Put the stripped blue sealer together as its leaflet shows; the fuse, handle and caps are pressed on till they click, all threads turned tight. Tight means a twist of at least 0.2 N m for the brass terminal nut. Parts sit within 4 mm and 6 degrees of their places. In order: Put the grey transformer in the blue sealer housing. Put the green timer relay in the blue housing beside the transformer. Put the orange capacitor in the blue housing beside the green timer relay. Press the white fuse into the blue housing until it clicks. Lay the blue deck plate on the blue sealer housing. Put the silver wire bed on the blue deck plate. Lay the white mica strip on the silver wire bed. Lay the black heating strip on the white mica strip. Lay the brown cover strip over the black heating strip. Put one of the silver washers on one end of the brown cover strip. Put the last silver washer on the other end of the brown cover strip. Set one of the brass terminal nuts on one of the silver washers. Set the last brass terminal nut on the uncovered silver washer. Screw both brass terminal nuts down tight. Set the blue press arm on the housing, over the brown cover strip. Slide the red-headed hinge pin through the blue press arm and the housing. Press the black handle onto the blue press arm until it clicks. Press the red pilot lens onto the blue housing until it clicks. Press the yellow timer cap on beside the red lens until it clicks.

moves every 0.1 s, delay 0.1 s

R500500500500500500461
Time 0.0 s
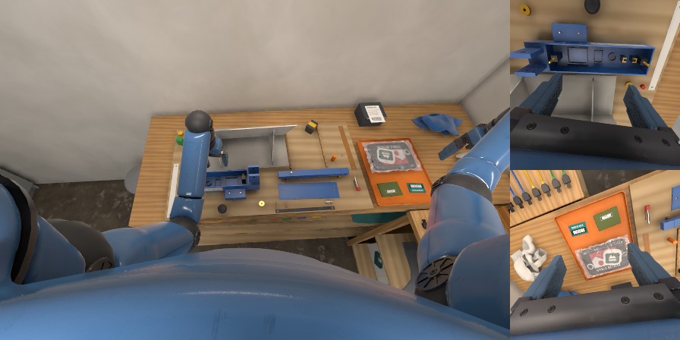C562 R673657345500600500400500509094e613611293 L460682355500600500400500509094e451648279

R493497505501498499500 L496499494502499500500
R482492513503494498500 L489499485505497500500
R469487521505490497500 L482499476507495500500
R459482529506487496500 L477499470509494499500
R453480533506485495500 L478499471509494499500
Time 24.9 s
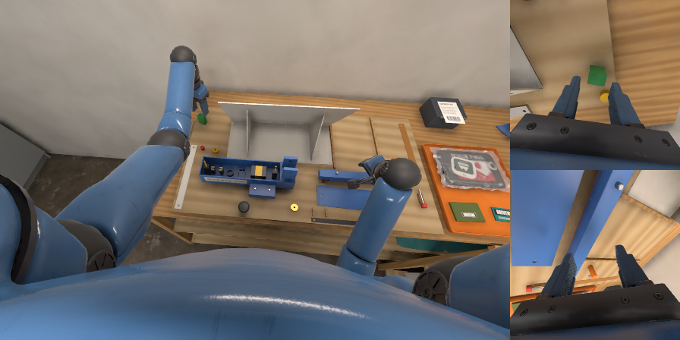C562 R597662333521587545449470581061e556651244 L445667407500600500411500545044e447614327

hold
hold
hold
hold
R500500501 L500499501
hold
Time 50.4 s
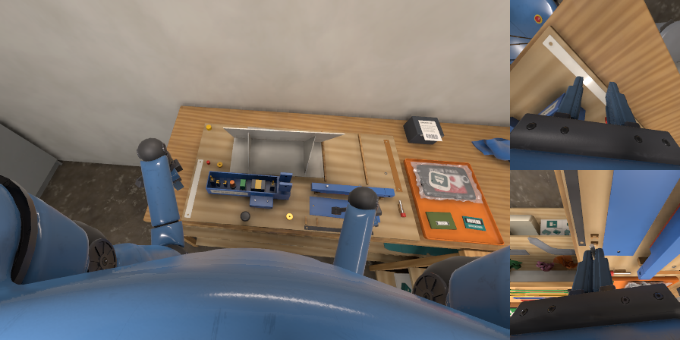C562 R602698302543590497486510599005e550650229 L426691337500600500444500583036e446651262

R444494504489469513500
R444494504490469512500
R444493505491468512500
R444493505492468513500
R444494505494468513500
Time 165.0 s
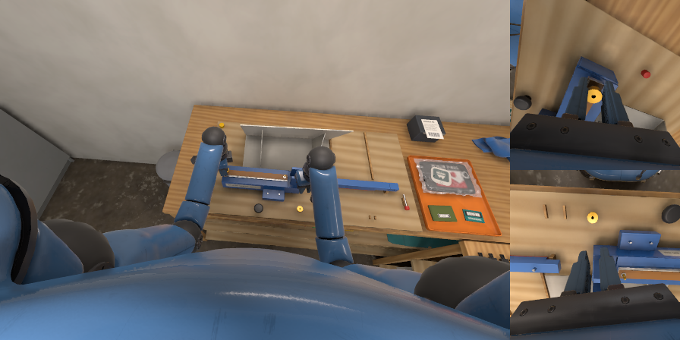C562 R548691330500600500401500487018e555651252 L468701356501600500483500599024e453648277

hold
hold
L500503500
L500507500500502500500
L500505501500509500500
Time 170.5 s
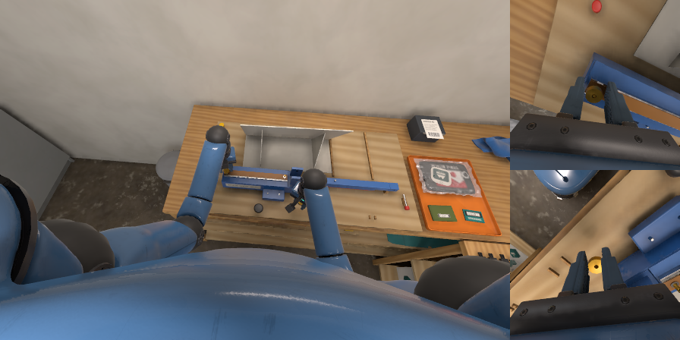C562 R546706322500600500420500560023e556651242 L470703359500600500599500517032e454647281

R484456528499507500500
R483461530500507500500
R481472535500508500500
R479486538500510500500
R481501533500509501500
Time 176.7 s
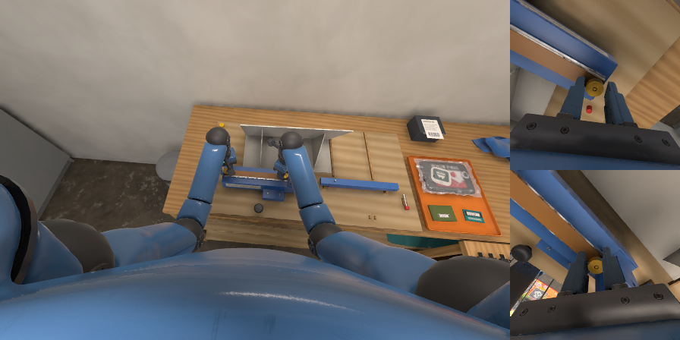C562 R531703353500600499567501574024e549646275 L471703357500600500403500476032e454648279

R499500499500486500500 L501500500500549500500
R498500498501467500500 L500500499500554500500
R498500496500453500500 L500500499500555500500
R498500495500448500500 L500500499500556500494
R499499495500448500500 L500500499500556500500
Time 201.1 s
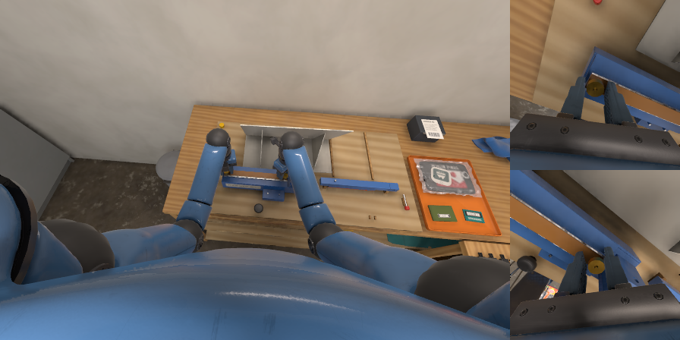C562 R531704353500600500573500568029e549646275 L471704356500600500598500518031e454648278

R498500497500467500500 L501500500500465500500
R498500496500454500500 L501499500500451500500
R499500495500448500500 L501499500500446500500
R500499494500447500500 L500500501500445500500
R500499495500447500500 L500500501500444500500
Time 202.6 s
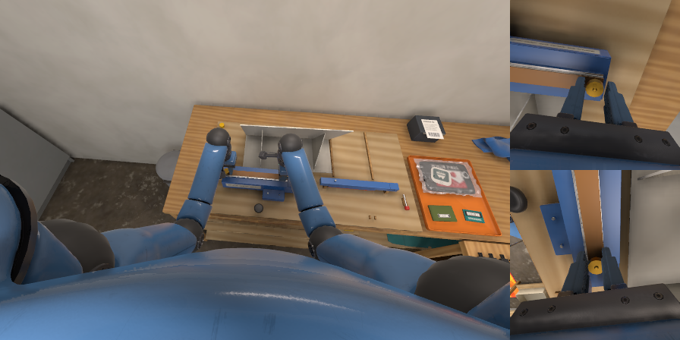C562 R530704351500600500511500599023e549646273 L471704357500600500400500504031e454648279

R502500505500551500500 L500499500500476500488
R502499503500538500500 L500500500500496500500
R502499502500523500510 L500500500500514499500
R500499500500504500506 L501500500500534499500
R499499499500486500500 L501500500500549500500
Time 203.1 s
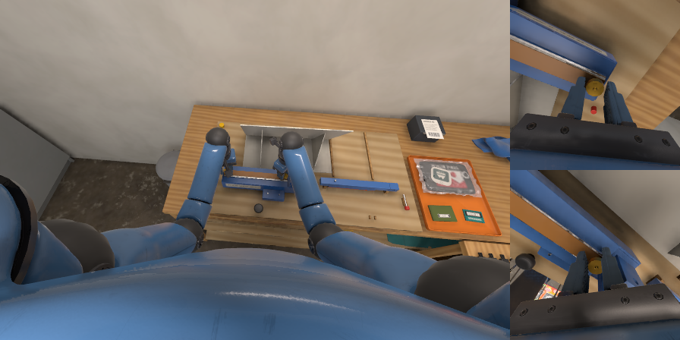C562 R531704353500600500572500569023e549646275 L471704357501600500400501491025e454648279

R498499497500467500500 L501500499500554501500
R498500495500453500500 L501500499500555501500
R498500495500448500500 L500500499500556500494
R499500495500448500500 L500500499500556500500
R501500495500447500500 L500500499500555500500
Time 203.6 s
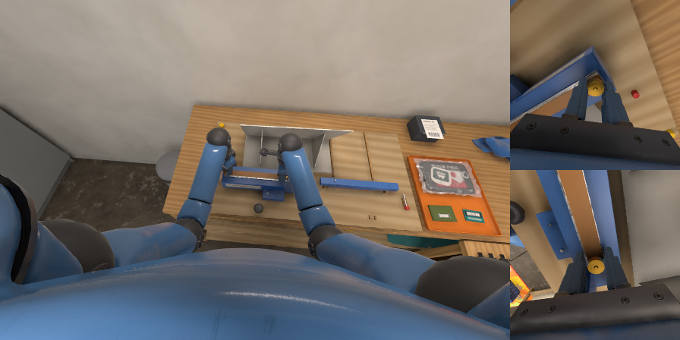C562 R530704351500600500506500600029e548646273 L471704357500600500442500581024e454648279

R501500495500449500500 L500500499500555500500
R501499496500461500500 L499500499500556500500
R501500498500477500490 L499500499500556500500
R500500500500497500500 L499500499500555500500
R499500501500514500500 L499500500500556500500
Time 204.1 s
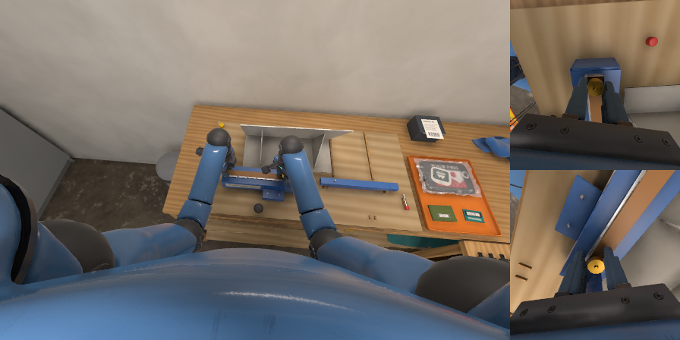C562 R530704349500600500441500581029e549647271 L471704356500600500542500591024e454648278

R498500503500532500500 L499500500500556500500
R498500505500546500500 L498500500500553500510
R499500505500552500500 L499500500500540500508
R500500505500553500494 L499500501500526500500
R501500505500553500500 L499500501500513500500
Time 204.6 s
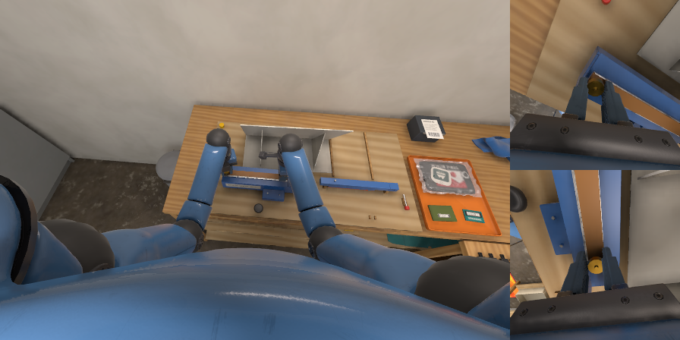C562 R530704351500600500512500599024e548646273 L471704356500600500597500523031e454648278

R502500505500550500500
R502500503500538500500
R501500502500523500510
R500500501500504500505
R499500499500486500500
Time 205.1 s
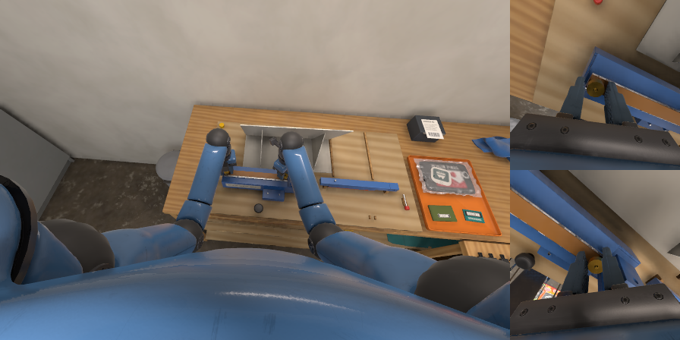C562 R531704353500600500572500570024e548646275 L471704356500600500599500517032e454648278

R498500498500467500500
R497500496500454500500
R498500495500449500500
R500500494500447500500
R501499494500447500500
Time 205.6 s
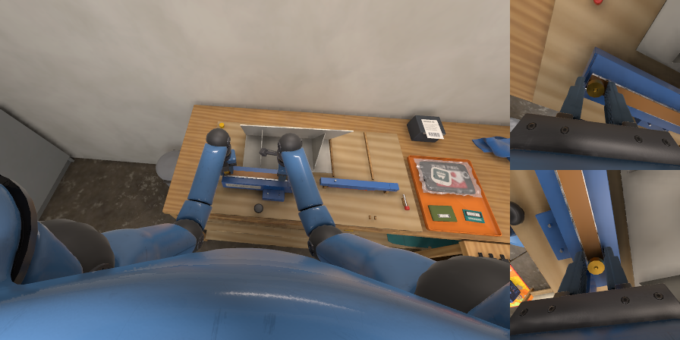C562 R530704351500600500506500600029e548646273 L471704356500600500599500517032e454648278

R501499495500450500500
R501500497500461500500
R501500498500476500490
R501500500500496500500
R500500501499515500500
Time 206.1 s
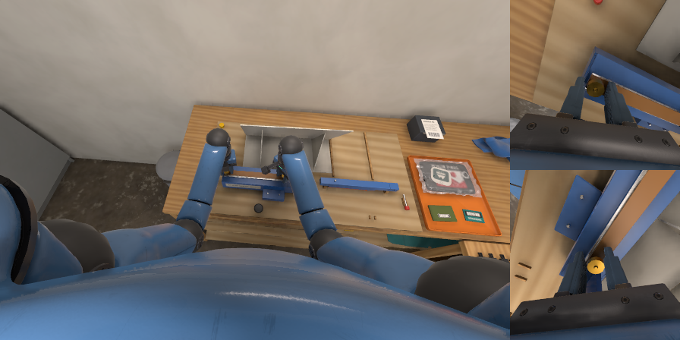C562 R530704349500600500441500580029e549647271 L471704356500600500599500517032e454648278

R498500503500533500500
R498500504500546500500
R499500505500552500500
R500500505500553500494
R501500505500553500500
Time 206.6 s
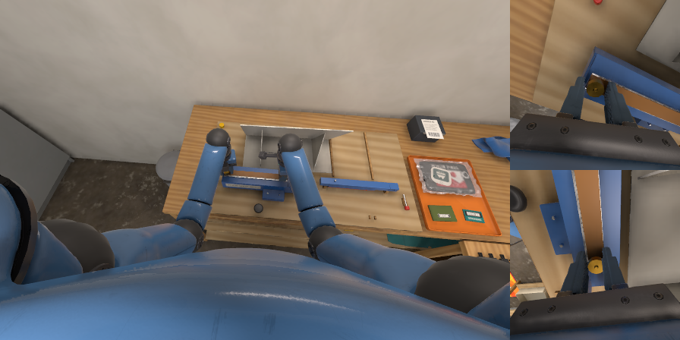C562 R530704351500600500512500599025e548646273 L471704356500600500599500517032e454648278

R502500505501550500510
R502500504501539500504
R501500502500525500500
R500500501500512500500
hold
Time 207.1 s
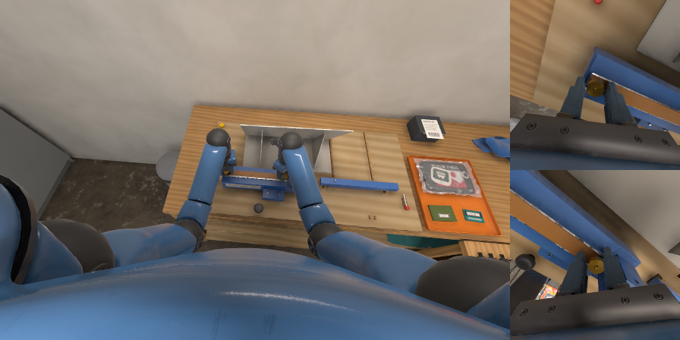C562 R531704353500600500574500568034e548646275 L471704356500600500599500517032e454648278

hold
hold
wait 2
R500499499500492500500 L501500499500492500500
R499499498500481500500 L501500500500481500500
R498500497500467500500 L501499500501465500500
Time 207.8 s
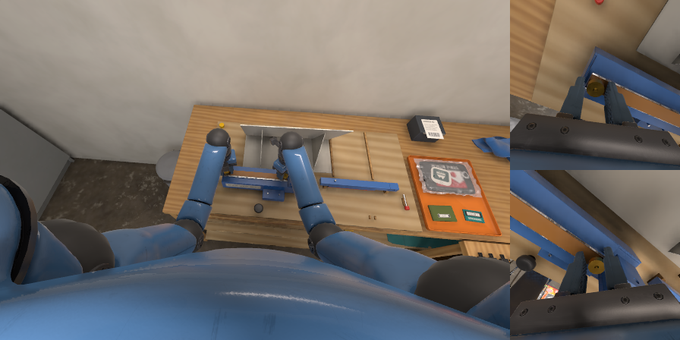C562 R531704353500600500571500570029e548646275 L471704356500600500598500522032e454648278

R498500496500454500500 L501499500501451500500
R499500495500448500500 L500500500500446500500
R500500495500447500500 L500499501500445500500
R501499495500448500500 L500499501500444500500
R501499495500450500500 L501500501500444500500
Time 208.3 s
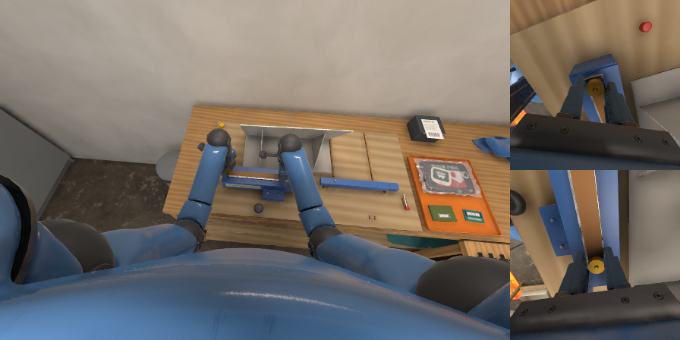C562 R530704350500600500495500600029e549646273 L471704356500600500546500589032e454648278

R501500496500461500500 L500500500500445500500
R501500498500477500491 L500500500500445500500
R500500500500496500500 L499500500500444499500
R499500501500514500500 L499500501500444499500
R499500503500533500500 L499500501500445500500
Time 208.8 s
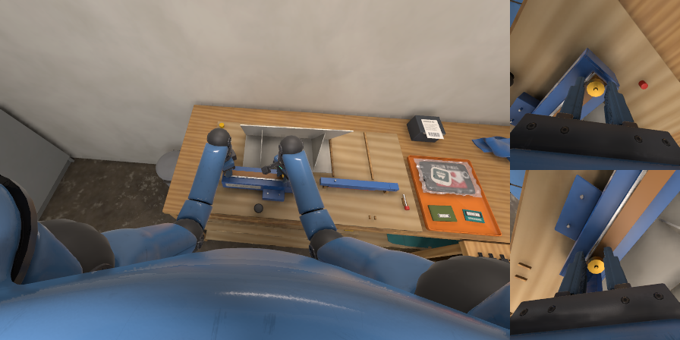C562 R530704349500600500442500582025e549647271 L471704357500600500445500583032e454648278

R499500505500546500500 L500500501500445500500
R500500505500552500495 L500500500500444500500
R501500505500553500500 L499499500500447500500
R502500505500553500500 L499499500500460500500
R503500504500550500500 L500500499500476500487
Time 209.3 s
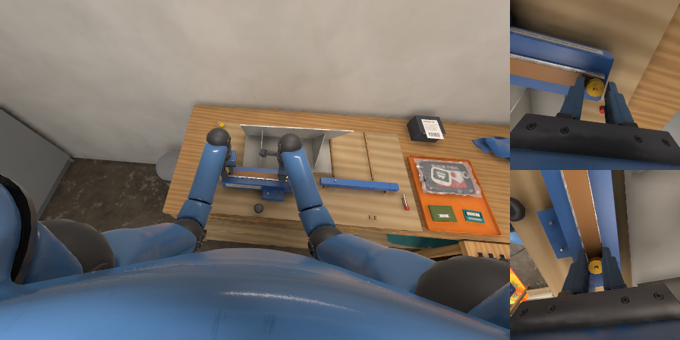C562 R530704351500600500522500598023e549646273 L471704357500600500400500494032e454648278

R502500503500538500500 L500500499500496500500
R502500501500523500510 L501500500500515500500
R501500500500504500506 L501500500500534500500
R499500498500486500500 L501499500500548500500
R498500497500467500500 L501499499500554500500
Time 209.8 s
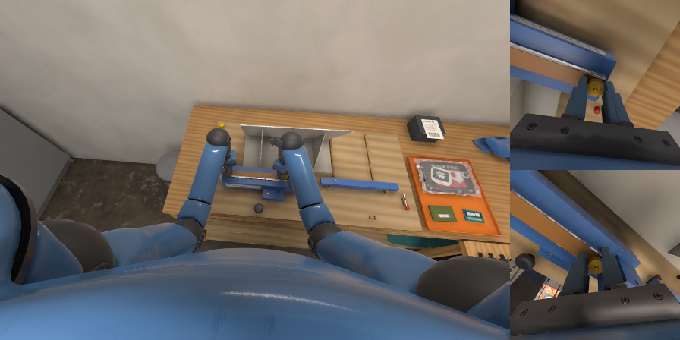C562 R531704353500600500571500571023e549646275 L471704357500600500400500500025e454648278

R498500495500453500500 L501499499500556500500
R499499495500448500500 L501499499500556500494
R500499494500448500500 L501499499500555500500
R500500495500447500500 L501499499500556500500
R501500495500449500500 L500499499500556500500
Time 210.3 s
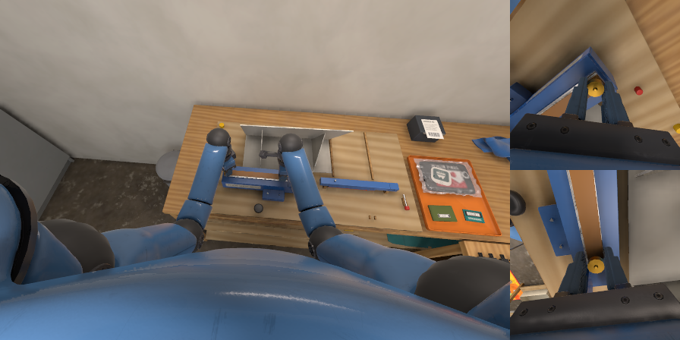C562 R530704350500600500496500600029e549646273 L471704356500600500450500587024e454648278

R501499497500461500500 L500499499500556500500
R501500498500477500491 L500499499500555500500
R500500499500497500500 L500499499500555500500
R500500501500514500500 L499499499500556500500
R499500503500532500500 L499499499500556500500
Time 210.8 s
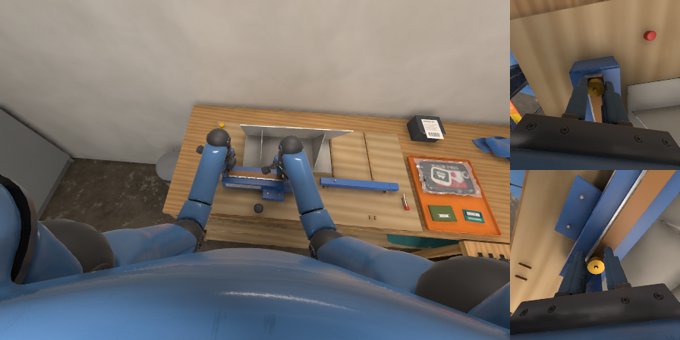C562 R530704349500600500443500582025e549647271 L471704356500600500551500586024e454648278

R499500505500547500500 L499499499500553500510
R500500505500553500494 L499499500500540500508
R501500505500553500500 L500499500500526500500
R502500505500553500500 L500499500500513500500
R502500505500550500500
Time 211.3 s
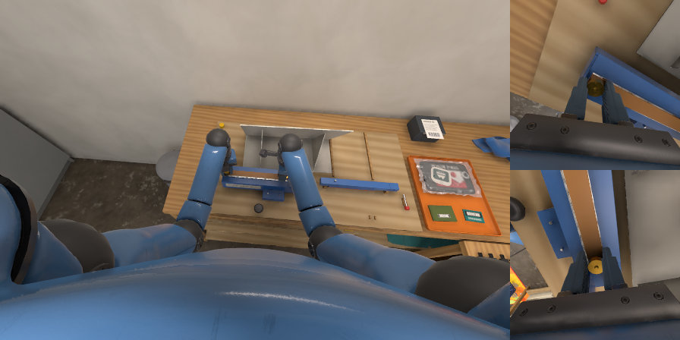C562 R530704351500600500521500598024e549646273 L471704356500600500598500520032e454648278

R502500503500539500500
R502500502500523500510
R500500500500504500505
R499500499500486500500
R499500497500467500500
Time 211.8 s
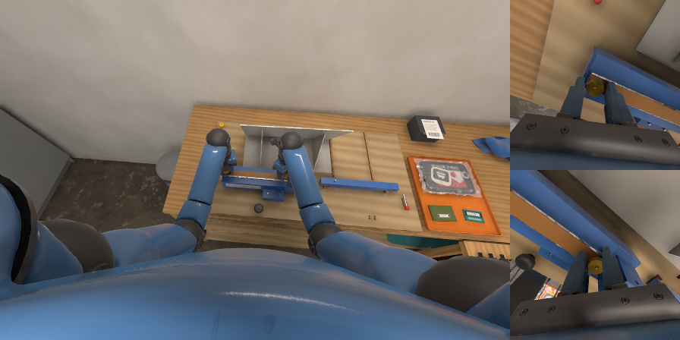C562 R531704353500600500571500571024e549646275 L471704356500600500599500517032e454648278

R498499495500453500500
R498499494500448500500
R499500495500447500500
R501500495500447500500
R501499495500450500500
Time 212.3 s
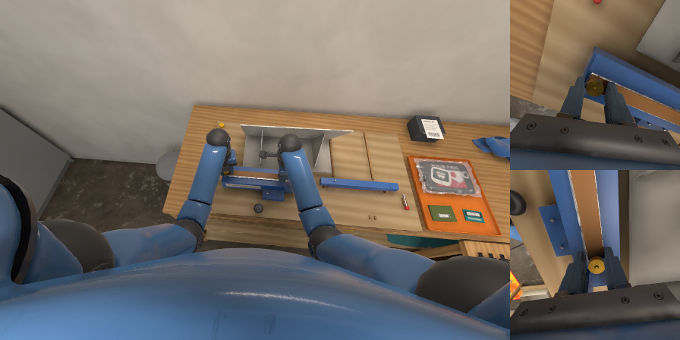C562 R530704350500600500495500600029e549646273 L471704356500600500599500517032e454648278

R501499497500462500500
R501500498500477500490
R501500499500496500500
R500500501500514500500
R499500503500533500500
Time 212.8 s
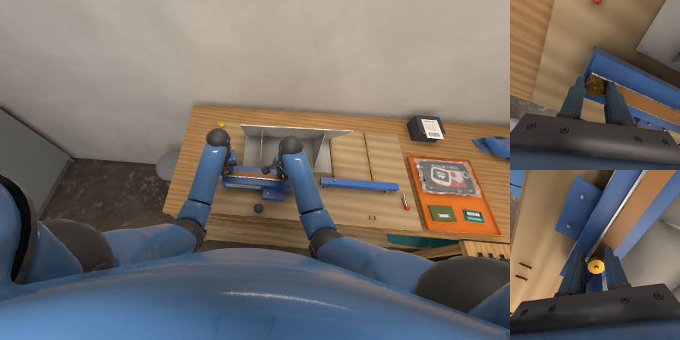C562 R530704349500600500443500582029e549647271 L471704356500600500599500517032e454648278

R498500504500546500500
R499500505500552500500
R500500505500553500494
R501500505500553500500
R502500504500550500510
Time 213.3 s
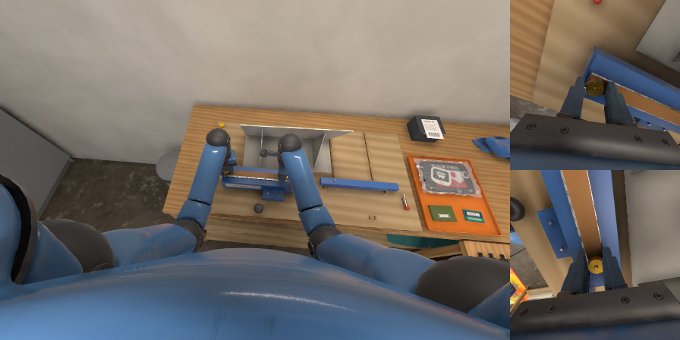C562 R530704351500600500522500598025e548646273 L471704356500600500599500517032e454648278

R502500503500538500504
R501500502500524500500
R501500501500512500500
hold
hold
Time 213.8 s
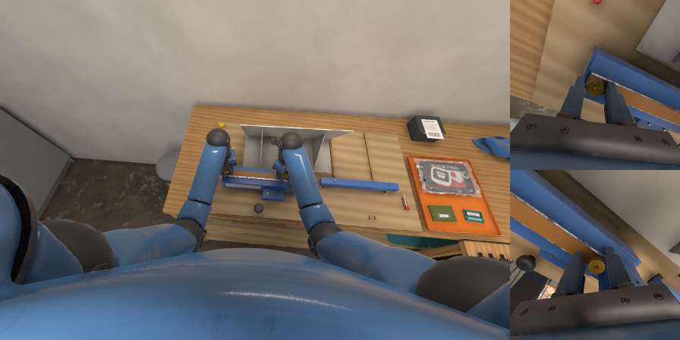C562 R531704353500600500574500567029e549646275 L471704356500600500599500517032e454648278

hold
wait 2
R499500499500492500500 L500500500501492500500
R498500498500482500500 L500500500501481500500
R498499497500467500500 L500500500500465500500
R498499496500454500500 L501500500499452500500
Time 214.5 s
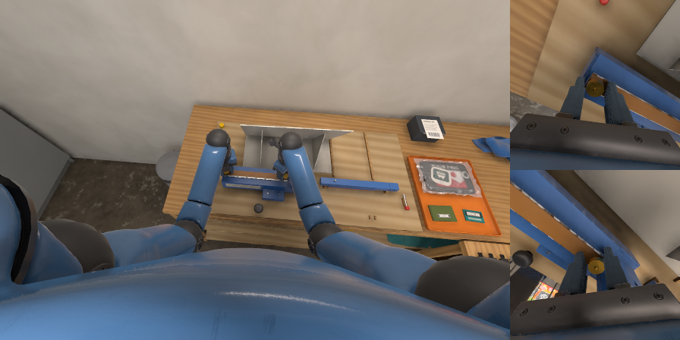C562 R530704352500600500565500576029e548646275 L471704356500600501595500530032e454648277

R499500495500448500500 L501500500500446500500
R500500495500447500500 L501499501500444500500
R500500495500447500500 L500499501500444500500
R501500495500450500500 L500500501500444500500
R502500496500462500500 L500500500500445500500
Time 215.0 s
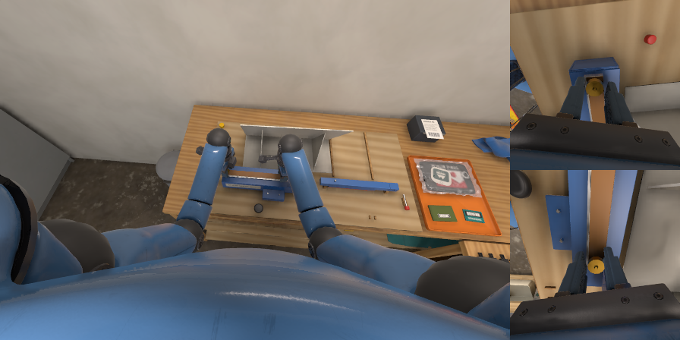C562 R530704350500600500475500597029e549647272 L471704356500600500526500597032e454648278

R501499498500477500489 L500500500500445500500
R500500500499495500500 L500500501500445500500
R499500501499512500500 L499500501500445500500
R499500503500530500500 L499500500500444500500
R499500505501543500500 L499500500500444499500
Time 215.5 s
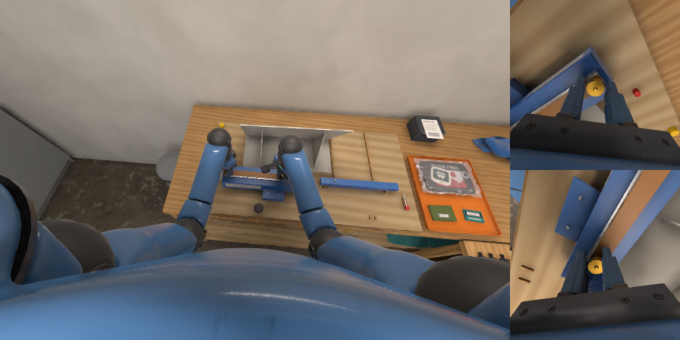C562 R530704349500600499448501585024e549647272 L471704357500600501429499570032e454648279

R500500505501548500493 L499500500500445499500
R501500505500548500504 L499500500500447500500
R502500505500548500500 L500499500499459500500
R502500504500546500500 L501499500500476500487
R502500503500535500500 L500500500500496500500
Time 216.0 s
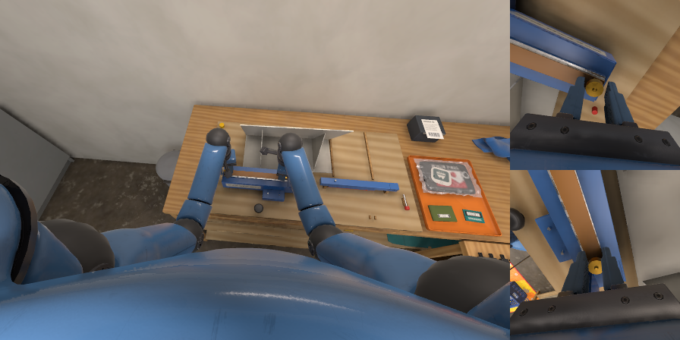C562 R530704351500600500531500595023e549646274 L471704357500600500402500481032e454648279

R502500501500523500500 L500500500500515500500
R501500501501515500500 L501499500500534500500
R501500500500511499500 L501500499500548500500
R501500500500509499500 L501500499500554500500
R501500500500508500500 L501500499500556500500
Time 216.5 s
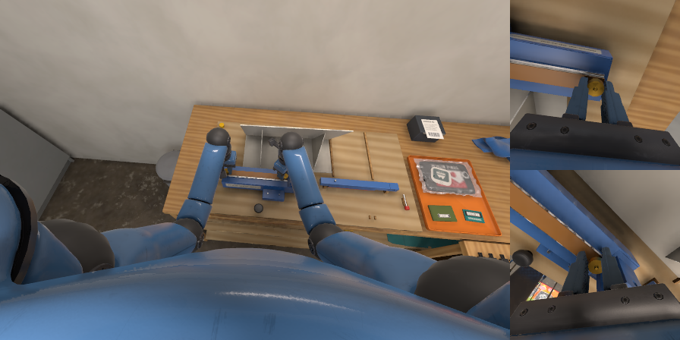C562 R531704353500600500569500573023e549646275 L471704357500600500402500520023e454648279

R501500500500506500500 L501500499500556500495
L500500499500556500500
R500500500 L500500499500555500500
L500500499500555500500
L500500499500556500500
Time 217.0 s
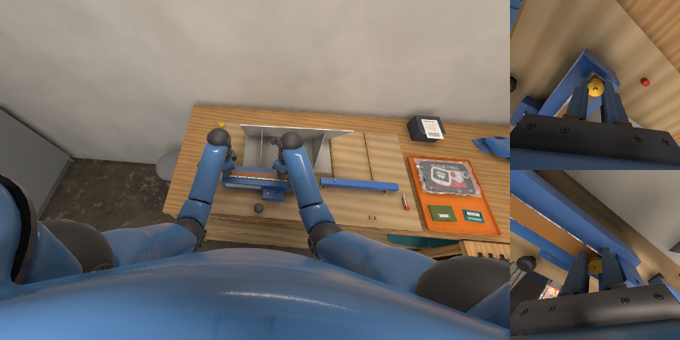C562 R531704353500600500574500567023e548646275 L471704357500600500470500595023e454648279

L499500499500556500500
L499500499500555500500
L499500499500555500500
L499500499500556500500
L499500500500553500510
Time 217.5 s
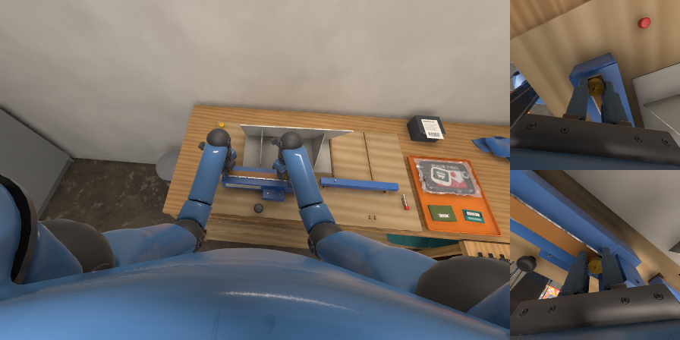C562 R531704353500600500574500567023e548646275 L471704356500600500568500573023e454648278

L499500500500540500509
L500500500500526500500
L500500500500513500500
hold
hold
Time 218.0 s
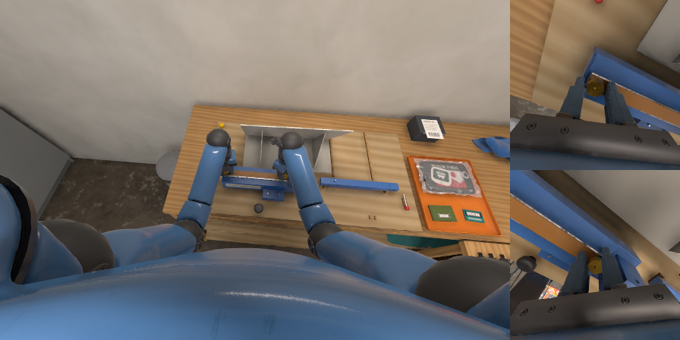C562 R531704353500600500574500567023e549646275 L471704356500600500599500517033e454648278

hold
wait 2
R500500500500500500510 L500500500500492500500
R500500500500500500506 L500500500500481500500
L500499501500465500500
L501499501500452500500
